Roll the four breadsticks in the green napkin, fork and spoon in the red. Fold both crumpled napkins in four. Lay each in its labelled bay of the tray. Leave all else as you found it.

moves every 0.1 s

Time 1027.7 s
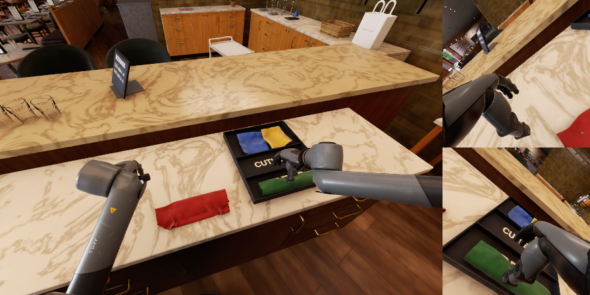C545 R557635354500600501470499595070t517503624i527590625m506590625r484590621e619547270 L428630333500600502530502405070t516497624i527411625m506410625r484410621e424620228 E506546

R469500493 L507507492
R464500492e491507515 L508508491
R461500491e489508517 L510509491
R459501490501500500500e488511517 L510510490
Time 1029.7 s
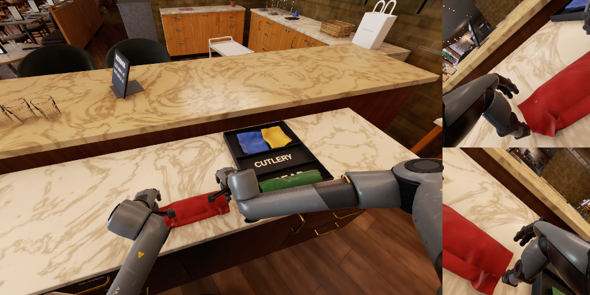C545 R502646340500600501470499596070t517503624i527590625m506590625r484590621e593568294 L443648318500600502530502405070t516497624i527411625m506410625r484410621e432616207 E506546

hold
hold
hold
hold
R499501500 L500501500
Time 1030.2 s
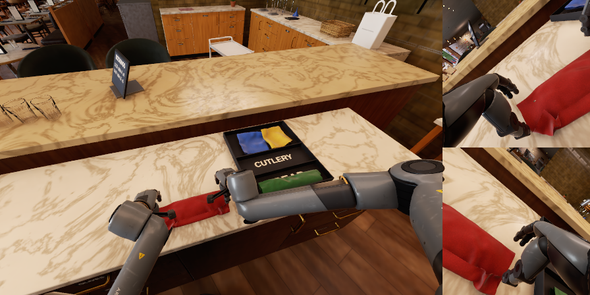C545 R502646340500600501470499596070t517503624i527590625m506590625r484590621e593569294 L443648317500600502530502405070t516497624i527411625m506410625r484410621e432616207 E506546

R499503500 L501503500
R499505500 L501506500
R498507499 L501507500
R498507499 L501507500
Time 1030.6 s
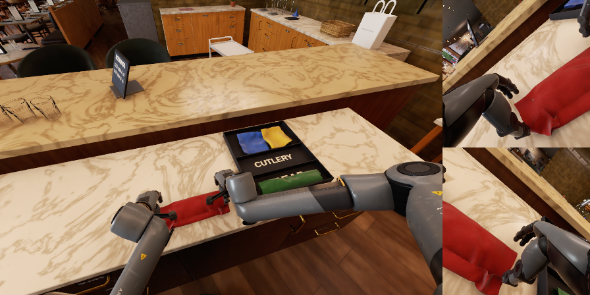C545 R501649340500600501470499596070t517503624i527590625m506590625r484590621e592571294 L444651317500600502530502405070t516497624i527411625m506410625r484410621e432616206 E506546

R498507500 L500507500
R499507500 L500507500
R499507499 L500506500
R500506500 L500506500
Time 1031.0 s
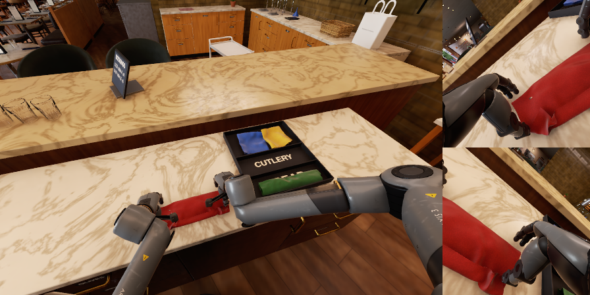C545 R500652339500600501470499596070t517503624i527590625m506590625r484590621e591573294 L444654317500600502530502405070t516497624i527411625m506410625r484410621e433616206 E506546

R500505500 L500505500
R500504500 L500504500
R500504500 L500504500
R500504500 L500504500
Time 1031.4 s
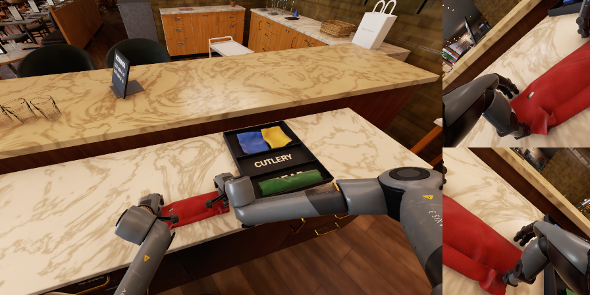C545 R501654340500600501470499596070t517503624i527590625m506590625r484590621e590574294 L444656318500600502530502405070t517497624i527411625m506410625r484410621e433615206 E506546

R500503499 L500503500
R500502500 L500502500
hold
R500501500
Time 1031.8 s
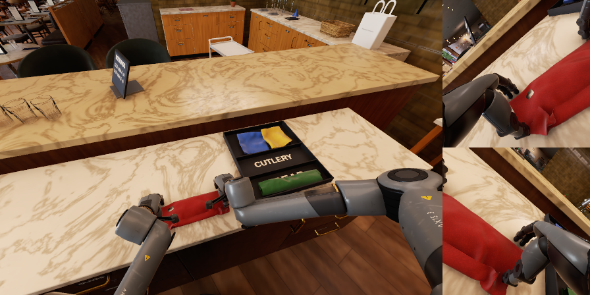C545 R500655340500600501470499596070t517503624i527590625m506590625r484590621e590575294 L444656318500600502530501405070t516497623i527411625m506410625r484410621e433616206 E506546

L500502500500501501500
hold
R500500501 L500502499500500500500t501499500
hold
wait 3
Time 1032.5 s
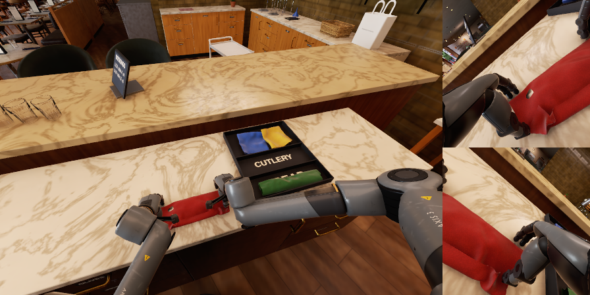C545 R501655340500600501470499596070t517503624i527590625m506590625r484590621e590575294 L444656318500600501530501405069t517496623i527411625m506410625r484410621e433616206 E506546

L500502500499500500500
R500501500
R500501500499500500500 Lt501501501
Rt499501500 L500502500499500500500
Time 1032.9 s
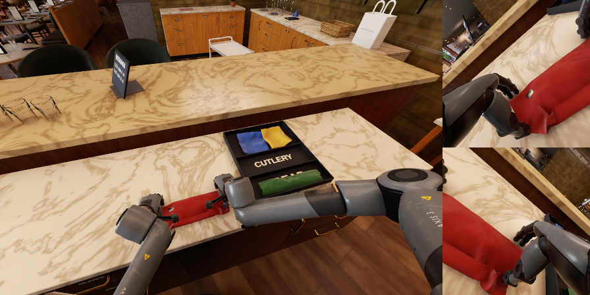C545 R500655340500600501470499596070t517503624i527590625m506590625r484590621e590575294 L444656318500600500530500405069t517496624i527411625m506410625r484410621e433616207 E506546

hold
Rm500500499
Rt501500500 L500502500
Rt501500500
Lt500500499m500499500
hold
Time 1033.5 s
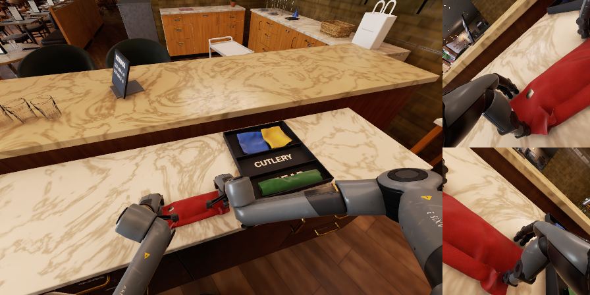C545 R501655340500600500470500596070t517504624i527590625m506590624r484590621e590575294 L444656318500600499530499405069t517497624i527411625m506410625r484410621e433616207 E506546

Rt500503500i500498500m500497501r500497500 Lt500501499i500502500m500503500r500503500
Rt500505500i500496500m500495501r500495500 Lt500495500i500504500m500505500r500505500
Rt500505500m500495500r500495500 Lt500494500i500505500
Rt500505500i500496500m500495500r500495500 Lt500494500i500505500m500505500r500505500
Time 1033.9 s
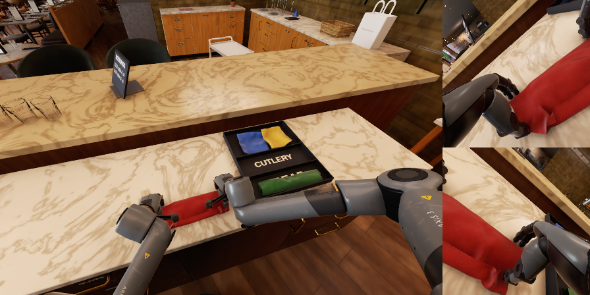C545 R500655340500600500470500596063t517507624i527587625m506586625r484586621e590575294 L444656318500600500530500405064t517494623i527414625m506413624r484414621e433616207 E506546

R500501500t500505500i500496500m500495500r500495500 Lt500494500i500505500m500505500r500505500
Rt500505500i500496500m500495500r500495500 Lt500495500i500505500m500505500r500505500
Rt500505500i500496500m500495500r500495500 Lt500495500i500505500m500505500r500505500
Rt500505500i500496500m500495500r500495500 Lt500495500i500505500m500505500r500505500
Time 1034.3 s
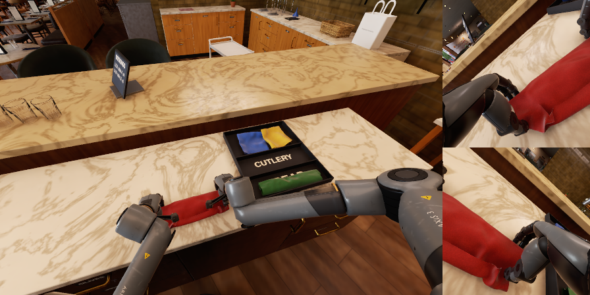C545 R500655340500600500470500596054t517511623i527582625m506580625r484580621e590575294 L444656318500600500530500405054t517489623i527418625m506419625r484420621e433616207 E506546

Ri500495500m500495500r500495500 Lt500495500i500505500m500505500r500505500
Rt500504500i500495500m500495500r500495500 Lt500495500i500505500m500505500r500505500
Rt500505500i500495500m500495500r500495500 Li500505500m500505500r500505500
Ri499495500m500495500r500495500 Lt500496500i500505500m500505500r500505500
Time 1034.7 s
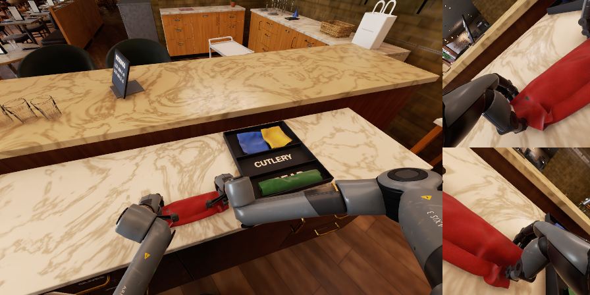C545 R500655340500600500470500596046t516514623i526577625m506575625r485575621e590575294 L444656318500600500530500405045t517485623i526422625m506425624r485425621e433616207 E506546

Rt500505500i499494500m500495500r500495500 Lt500496500i499506500m500505500r500505500
Rt501505500i499494500m500495500r500495500 Lt500496500m500505500r500505500
Rt501505500i499494500m500495500r500495500 Lt500496500i499506500m500505500r500505500
Rt500505500i499494500m500495500r500495500 Lt500496500i499506500m500505500r500505500
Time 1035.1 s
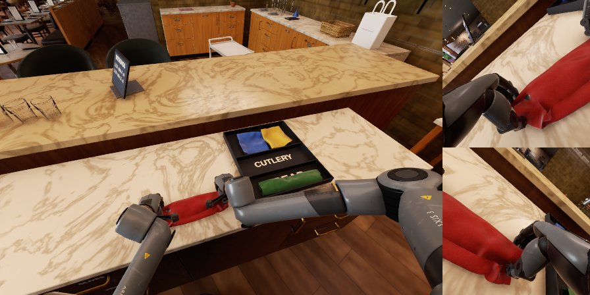C545 R500655340500600500470500596034t517519624i526570625m506568625r486568621e590575294 L444656318500600500530500405035t517481623i526427625m506432625r486432621e433616207 E506546

Rt500505500i499493500m500495500r500495500 Lt500496500i499506499m500505500r500505500
Rt500505500i499493500m500495500r500495500 Lt500496500i499507499m500505500r500505500
Rt500506500i499493500m500495500r500495500 Lt500496500i499506500m500505500r500505500
Rt500506500i499493499m500495500r500495500 Lt500495500i500504500m500505500r500505500
